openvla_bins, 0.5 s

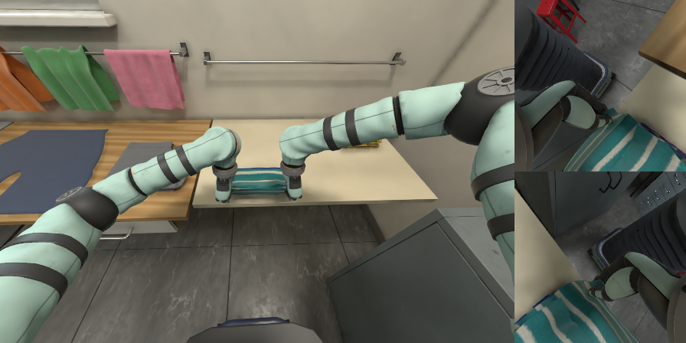R 104 65 564, -10 25 96, 17 96 -23, 0, tips 12 30 105, 17 40 105, 6 39 106. L -98 71 555, 4 24 97, 9 -97 24, 0, tips 12 -30 105, 18 -40 105, 5 -39 106. Base. Head -3 34. Camera 1271, 1 -67 -75

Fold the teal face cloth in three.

128 128 128 128 128 128 0 128 128 128 128 128 128 128 128 128 128 128 128 128 128 128 0 128 128 128 128 128 128 128 128 128 134 128 128 128 128
